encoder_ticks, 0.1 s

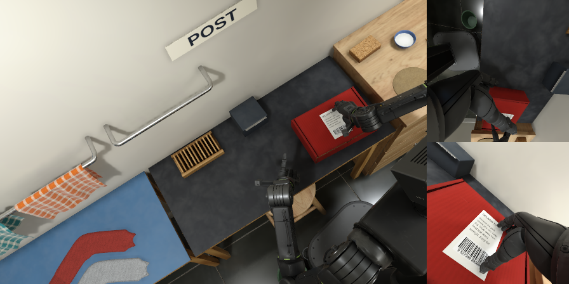R joints 35 58 -76 121 8 -73 92, 422 -228 86, 2 1 -100, 96 -29 2, 79, tips 12 -7 104, 18 85 105, 3 84 105, -11 86 103, -24 85 88. L joints 4 28 -24 127 44 -80 173, 423 69 186, 58 -77 -27, 28 -13 95, 81, tips 12 10 103, 18 -88 105, 3 -90 105, -11 -90 102, -24 -87 86. Torso joints 820. Base. Camera 138 340 1502, 38 -10 -92, -67 -72 -19
2443,2706,1182,3421,2144,1217,3098,79,12,-7,104,18,85,105,3,84,105,-11,86,103,-24,85,88,2090,2364,1780,3493,2546,1138,4012,81,12,10,103,18,-88,105,3,-90,105,-11,-90,102,-24,-87,86,820,0,0,2048

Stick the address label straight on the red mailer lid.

2445,2709,1185,3419,2163,1224,3092,79,12,-7,105,18,84,105,4,84,107,-11,86,102,-23,85,87,2091,2364,1781,3494,2546,1137,4012,81,12,10,104,18,-89,104,3,-89,105,-11,-90,102,-24,-88,86,820,0,0,2048
